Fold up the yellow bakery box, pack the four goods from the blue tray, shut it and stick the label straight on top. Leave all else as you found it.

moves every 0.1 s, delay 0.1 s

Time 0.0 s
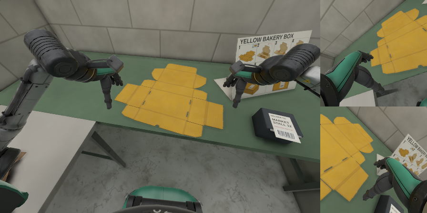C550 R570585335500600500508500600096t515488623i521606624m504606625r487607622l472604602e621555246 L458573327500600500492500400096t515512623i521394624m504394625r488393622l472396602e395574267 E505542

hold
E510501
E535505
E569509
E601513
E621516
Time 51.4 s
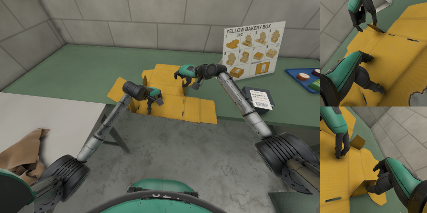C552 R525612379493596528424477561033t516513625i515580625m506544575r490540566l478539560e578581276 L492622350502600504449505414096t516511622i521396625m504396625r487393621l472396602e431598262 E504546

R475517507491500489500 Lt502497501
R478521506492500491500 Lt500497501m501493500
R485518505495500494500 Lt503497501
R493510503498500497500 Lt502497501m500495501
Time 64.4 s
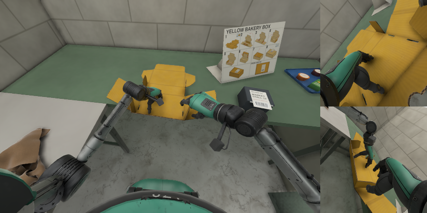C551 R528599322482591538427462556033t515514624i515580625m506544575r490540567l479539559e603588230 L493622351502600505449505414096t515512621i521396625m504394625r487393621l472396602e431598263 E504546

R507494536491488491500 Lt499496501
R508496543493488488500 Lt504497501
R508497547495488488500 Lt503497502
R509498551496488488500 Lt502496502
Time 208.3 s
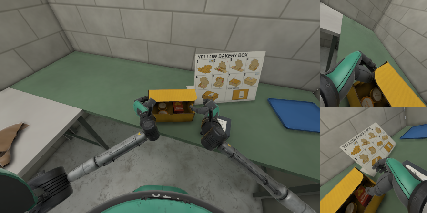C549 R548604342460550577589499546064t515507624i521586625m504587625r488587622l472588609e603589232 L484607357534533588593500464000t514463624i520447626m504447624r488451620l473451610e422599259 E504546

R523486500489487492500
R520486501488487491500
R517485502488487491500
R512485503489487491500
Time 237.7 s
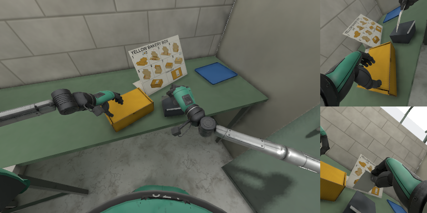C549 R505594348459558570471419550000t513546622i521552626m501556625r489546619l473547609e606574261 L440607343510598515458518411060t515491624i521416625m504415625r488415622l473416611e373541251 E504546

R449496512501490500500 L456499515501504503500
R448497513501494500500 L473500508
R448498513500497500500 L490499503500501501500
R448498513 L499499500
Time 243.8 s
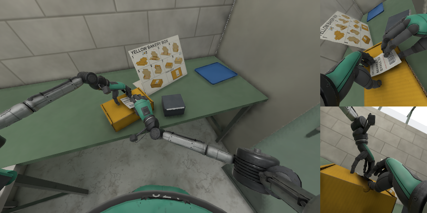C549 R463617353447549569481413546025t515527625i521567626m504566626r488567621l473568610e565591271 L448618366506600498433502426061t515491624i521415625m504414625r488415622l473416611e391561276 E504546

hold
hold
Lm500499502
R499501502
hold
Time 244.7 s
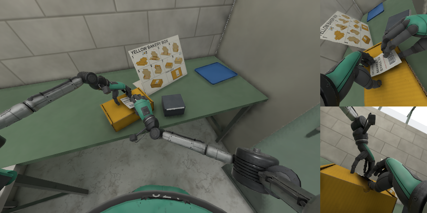C549 R463617353447549569481413546024t515527625i521567626m504566626r488567621l473568610e565591271 L448618366506600498433502426061t515491624i521415625m504415625r488415622l473416611e391561276 E504546

L498503498
L499497497
L501495494l499497499
L503495491m501502500
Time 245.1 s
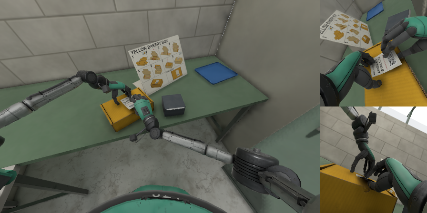C549 R463617353447549569481414546024t515527625i521567626m504566626r488567621l473568610e565591271 L448616364505600495433500426061t515491624i521415625m504414627r488415622l473416611e390560275 E504546

L503501492m500501499
L502507495m500501498
L501511499
L500512500
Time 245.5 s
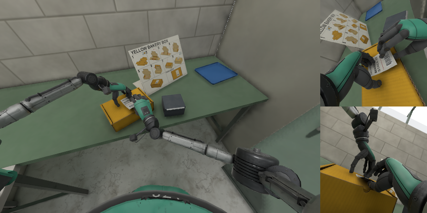C549 R463617353447549569481413546024t515527625i521567626m504566626r488567621l473568610e565591271 L449618363505600496433500426060t515491624i521415625m504416625r488415622l473417611e390561275 E504546

L499511499
hold
Lm500497502
hold
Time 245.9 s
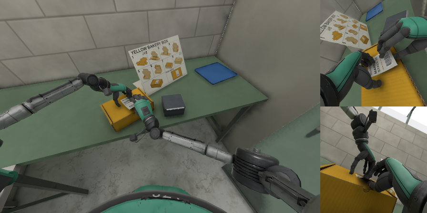C549 R463617353447549569481413546024t515527625i521567626m504566626r488567621l473568610e565591271 L450618363505600497433501426060t515491624i521415625m504418623r488415622l473417611e390561275 E504546

Lm500496503
Lt500499500
hold
Lm499495503
hold
Lt501500500m499494503
Lm500494504
Lm500493504
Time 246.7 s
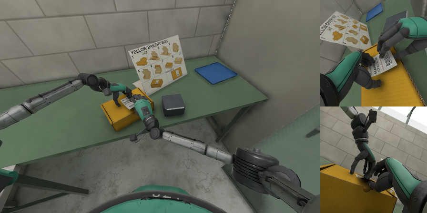C549 R463617353447549569481413546024t515527625i521567626m504566626r488567621l473568610e565591271 L450618363505600497433502426059t515491624i521415625m504418624r488415622l473417611e390561275 E504546

Lt499500500
R501501500 Lt499500500
R502500498 Lm499492503
R503500497 Lm499491502
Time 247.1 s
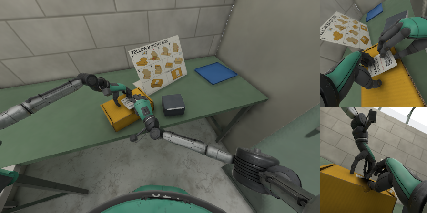C549 R463617352447549569481413546024t515527625i521567626m504566626r488567621l473568610e566591271 L450618363505600498433502426059t515491624i521415625m504418625r488415622l473416611e389561275 E504546

R503500497
R503501498
R503501498 Lm500490502
R503501498
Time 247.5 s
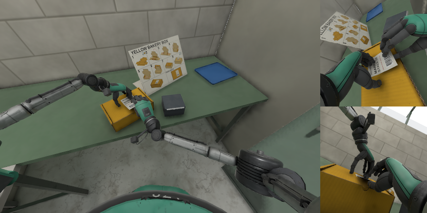C549 R465617351447549569481413546024t515527625i521567626m504566626r488567621l473568610e568592270 L450618363505600498433502426059t515491624i521415625m504417625r488415622l473416611e389561275 E504546

R503500497
R503500497 L499511499m499490502
R503501498
Lm499489502
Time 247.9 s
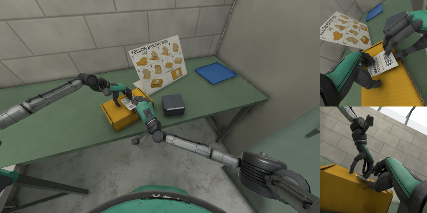C549 R466617349447549569481413546024t515527625i521567626m504566626r488567621l473568610e570592269 L449618363505600498433502426060t515491624i521415625m504417625r488415622l473416611e389561275 E504546

R500501501
Lm500489503
hold
hold
R514496503 L499504500m499488503
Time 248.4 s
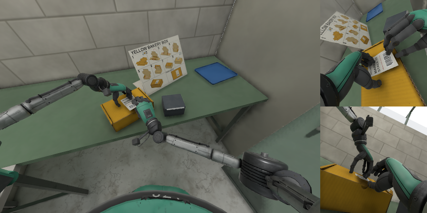C549 R466617349447549569481413546024t515527625i521567626m504566626r488567621l473568610e570592269 L449618363505600498433502426060t515491624i521415625m504417625r488415622l473416611e389561275 E504546

R528491505 L500498499
R539488509e533488498 L503494496
R541487513e533485500 L507492491
R539487520 L510492485498500501500m501505499
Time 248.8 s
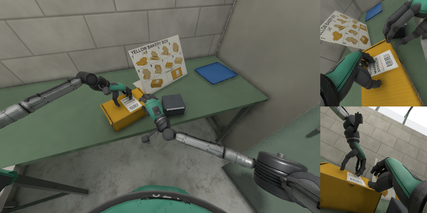C549 R480612351447549569481414547024t515527625i521567626m504566626r488567621l473568610e582588267 L450616360504600495433499426066t515491624i521415625m503405628r488415622l473416611e389560274 E504546

R535490526 L512496482m501509498
R534491531 L508503486m501509498
R533492532 L504510492499500500500
R530492530 L502513497l499496499
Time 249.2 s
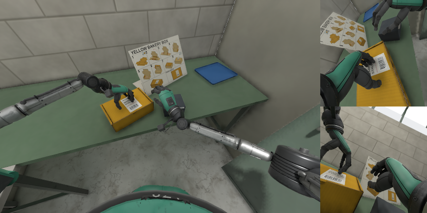C549 R495609364447549569481414547024t515527625i521567626m504566626r488567621l473568610e589582270 L454617355503600494433498426061t515491624i521415625m504414626r488415622l473416611e387560272 E504546

R526494524e508485510 L501513500
R516497514 L500510499
R506499506
R499501501
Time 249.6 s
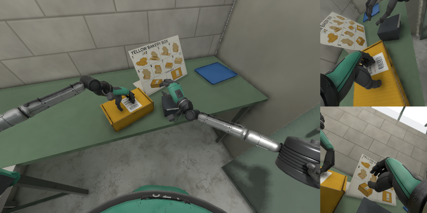C549 R502607371447549569481414547024t515527625i521567626m504566626r488567621l473568610e591578273 L454618356504600495433499426060t515491624i521415625m504417624r488415622l472413610e387560272 E504546

R499501501500500500500 Lm500498502
hold
L499506499m499497502
L499500499m499497503
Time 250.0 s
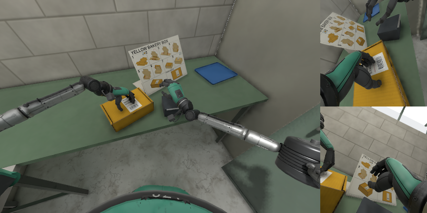C549 R502607370447549569481414547024t515527625i521567626m504566626r488567621l473568610e591578273 L454618356504600495433500426060t515491624i521415625m504417624r488415622l472413610e387560272 E504546

L499494498
L503490495m500497502
L507488492m500499500
R500499499 L511492486m500501499
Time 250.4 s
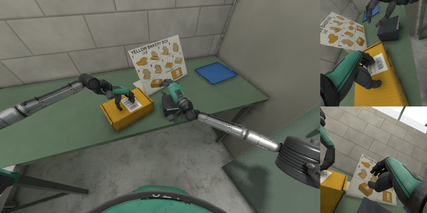C549 R502607370447549569481414547024t515527625i521567626m504566626r488567621l473568610e591578272 L456615353504600494433498426061t515491624i521415625m504414627r488415622l472413610e387559271 E504546

L513498483
L511506485
L506511492
L502514497
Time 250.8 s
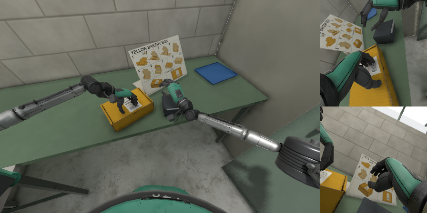C549 R502607370447549569481414547024t515527625i521567626m504566626r488567621l473568610e591578272 L460617348503600493433497426061t515491624i521415625m504415626r488415622l472413610e386560270 E504546

L501514500
L500510499
Lm500499501
Lm501498501
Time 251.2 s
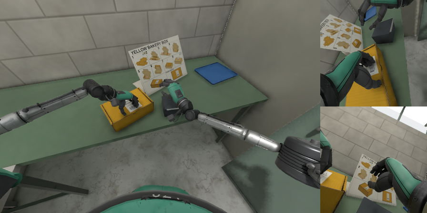C549 R502607370447549569481414547024t515527625i521567626m504566626r488567621l473568610e591578273 L460619348504600495433499426060t515491624i521415625m503417624r488415622l472413610e386561270 E504546

hold
Lm501498502
L499505498
L499497498m500497503
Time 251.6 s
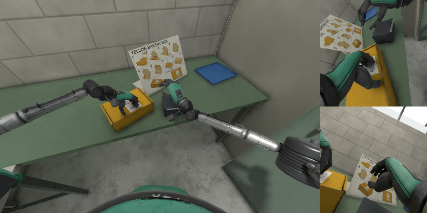C549 R502607370447549569481414547024t515527625i521567626m504566626r488567621l473568610e591578273 L460619348504600495433500426060t515491624i521415625m504417624r488415622l472413610e386560270 E504546

L499487498
L499479499
L495475499500498500500m500501499e494487498
L485476494503494500500e486481487
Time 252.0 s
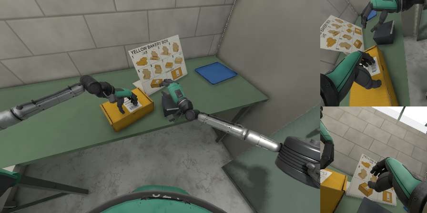C549 R502607370447549569481414547024t515527625i521567626m504566626r488567621l473568610e591578272 L459612347504600494434498425061t515491624i521415625m504414626r488415622l472413610e385557269 E504546

L474479489505489499500
L467482486507486499500m500501500
L464484486507485498500
L464484486507485498500
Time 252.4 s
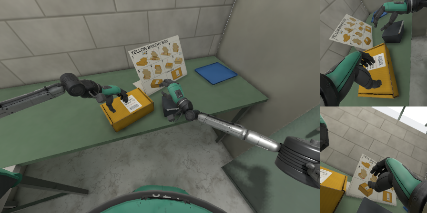C549 R502607370447549569481414547024t515527625i521567626m504566626r488567621l473568610e591578273 L447604343506600504449507414060t515491624i521415625m504416626r488415622l472413610e376546257 E504546

L465485485507485499500
L467485485507485499500
L471486487506487499500
L482492492503492499500
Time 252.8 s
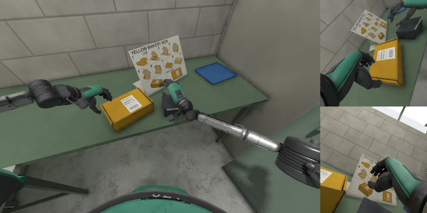C549 R502607370447549569481414547024t515527625i521567626m504566626r488567621l473568610e591578273 L433598337505599516468517407060t515491624i521415625m504416626r488415622l472413610e372530243 E504546

hold
hold
L500500501
hold
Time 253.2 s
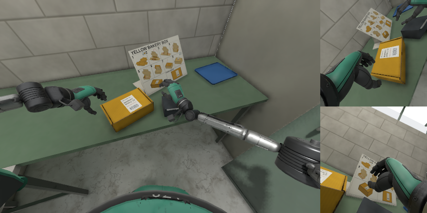C549 R502608370447549569481414547024t515527625i521567626m504566626r488567621l473568610e591578272 L431597337505599516471517406060t515491624i521415625m504416626r488415622l472413610e372528241 E504546

hold
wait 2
R500500499
hold
R501499499
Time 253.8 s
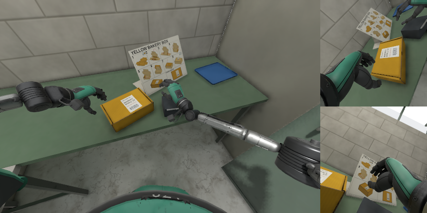C549 R502608370447549569481414547024t515527625i521567626m504566626r488567621l473568610e591578272 L431597337505599516470517406060t515491624i521415625m504416626r488415622l472413610e372528241 E504546

hold
hold
hold
hold
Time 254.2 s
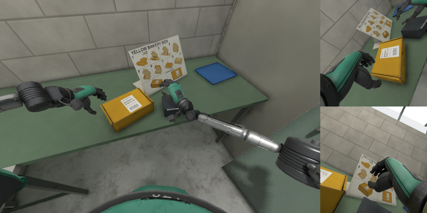C549 R502607370447549569481414547024t515527625i521567626m504566626r488567621l473568610e591578272 L431597337505599516470517406060t515491624i521415625m504416626r488415622l472413610e372529241 E504546

hold
hold
hold
hold
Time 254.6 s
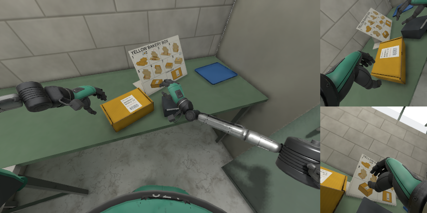C549 R502607370447549569481414547024t515527625i521567626m504566626r488567621l473568610e591578272 L431597337505599516470517406060t515491624i521415625m504416626r488415622l472413610e372529241 E504546

hold
hold
hold
hold
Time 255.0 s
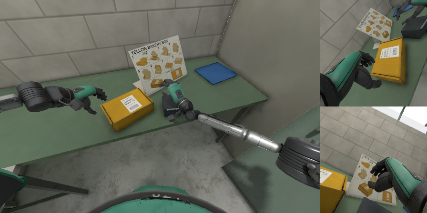C549 R502607370447549569481414547024t515527625i521567626m504566626r488567621l473568610e591578272 L431597337505599516470517406060t515491624i521415625m504416626r488415622l472413610e372529241 E504546

done
